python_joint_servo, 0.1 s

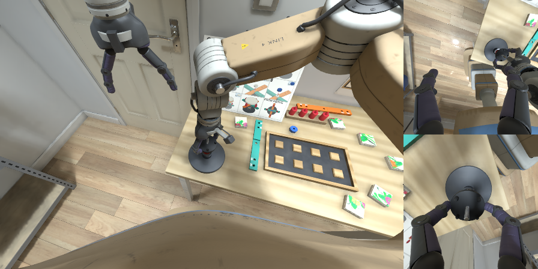R joints 101 -5 -111 91 -68 8 55, 350 -38 112, 2 1 -100, -65 76 0, 61, tips 0 -45 146, 0 32 146. L joints 137 5 -117 87 -71 47 -101, 392 119 337, 0 0 -100, 0 -100 0, 126, tips 0 75 146, 0 -74 147. Torso joints 532. Base. Camera 89 -4 588, 54 -3 -84, -6 -100 0
right.servo_j([1.762, -0.081, -1.935, 1.591, -1.178, 0.147, 0.966])
right.gripper.move(0.061)
right.move_thumb(0.000, -0.045, 0.146)
right.move_index(0.000, 0.032, 0.146)
left.servo_j([2.388, 0.083, -2.046, 1.517, -1.235, 0.816, -1.764])
left.gripper.move(0.126)
left.move_thumb(0.000, 0.075, 0.146)
left.move_index(0.000, -0.074, 0.147)
torso.move(0.532)
base.move(0.000, 0.000, 0.000)

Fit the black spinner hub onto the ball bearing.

right.servo_j([1.761, -0.078, -1.935, 1.592, -1.179, 0.147, 0.966])
right.gripper.move(0.046)
right.move_thumb(0.000, -0.027, 0.144)
right.move_index(0.000, 0.006, 0.138)
